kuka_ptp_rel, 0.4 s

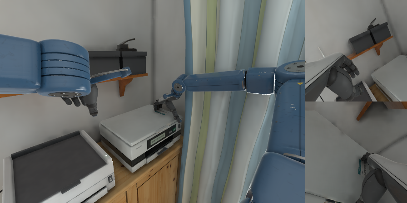R joints 3 113 -12 99 92 -47 22, 643 -731 181, -5 -10 -99, 98 -20 -3, 136, tips 22 -53 149, 30 185 147, 6 185 149, -18 186 143, -44 180 115. L joints 127 10 -92 114 58 -78 108, 607 -246 408, 42 -29 -86, -87 13 -47, 40, tips 21 -36 177, 30 -97 178, 6 -97 178, -18 -98 173, -39 -101 155. Torso joints 790. Camera 124 -73 586, 67 -67 -33, -71 -71 0

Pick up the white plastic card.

R: PTP_REL {A1 7.83, A2 2.44, A3 -8.73, A4 5.22, A5 -0.80, A6 1.41, A7 3.59}
R: SET_middle({middle_x -0.2, middle_y 1.1, middle_z -0.7})
L: PTP_REL {A1 -0.06, A2 -0.22, A3 -0.06, A4 -0.23, A5 -0.03, A6 0.05, A7 -0.04}
L: GRIP(40.4)
